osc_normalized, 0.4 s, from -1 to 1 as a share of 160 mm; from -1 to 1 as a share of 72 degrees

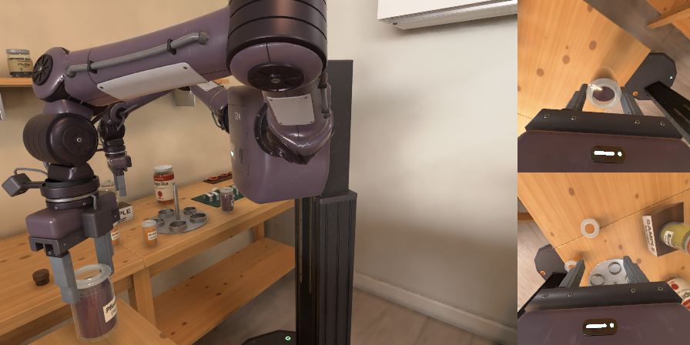R 456 -388 178, 0 0 -100, 22 -98 0, 72. L 446 288 234, 0 0 -100, -57 -82 0, 59. Base. Camera 338 761 494, -31 -92 -25, -94 33 -3

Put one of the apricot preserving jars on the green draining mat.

[0.231, 0.214, -0.342, 0.000, 0.000, 0.000, -0.31, 0.002, 0.002, -0.001, 0.000, 0.000, 0.000, 0.08, 0.000, 0.000, 0.000]
